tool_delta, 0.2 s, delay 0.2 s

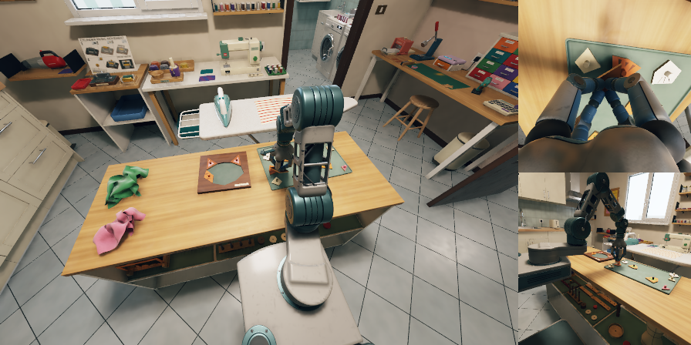R 107 674 575, 0 100 0, 39 0 92, 6, tips 0 -13 157, 13 0 157, 0 13 157, -12 0 157. Base. Camera 752, 0 78 62, 100 0 0

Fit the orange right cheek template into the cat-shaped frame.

R585466500500500573494t500510495i486500492m500485492r515500492 B500500500
